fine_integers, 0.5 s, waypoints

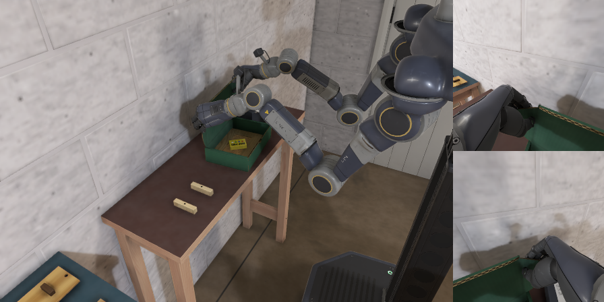R 649 -164 183, 53 41 -74, 72 -68 14, 1, tips 14 39 123, 21 53 123, 4 57 124, -13 61 122, -28 56 109. L 653 80 182, 52 -43 -74, -74 -66 -14, 1, tips 14 -38 123, 21 -51 124, 4 -56 125, -12 -61 123, -28 -54 109. Base. Camera 148 944 767, 36 -73 -58, -91 -42 -4
64920,-16418,18268,-25323,-11750,-10468,96,1444,3875,12300,2051,5254,12315,403,5687,12401,-1297,6080,12215,-2795,5567,10948,65250,8007,18196,25100,-11974,10411,113,1430,-3775,12339,2086,-5143,12402,437,-5634,12463,-1246,-6121,12253,-2756,-5386,10915,0,0,0

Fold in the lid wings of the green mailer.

64501,-16082,17996,-26037,-6514,-9366,0,1721,4823,12026,2044,5304,12353,411,5531,12318,-1234,5879,12055,-2786,5557,10948,64797,7705,17831,25914,-6790,9419,0,1686,-4027,12273,2087,-5336,12496,436,-5708,12538,-1247,-5825,12140,-2753,-5371,10915,-8,6,-2
